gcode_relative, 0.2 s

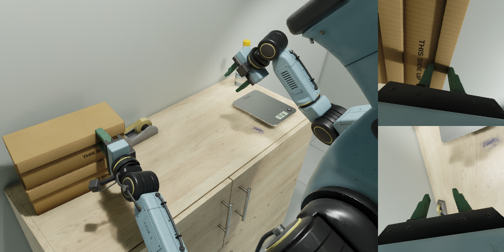R 575 -299 218, 58 1 -82, -81 -3 -58, 55. L 642 184 192, 99 -11 3, -3 0 100, 35. Camera -23 504 782, 56 -56 -61, -69 -72 2

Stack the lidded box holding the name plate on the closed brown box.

T2 G91 G1 X-0.9 Y0.1 Z-0.8 A-0.4 B0.5 C0.0 S54.9
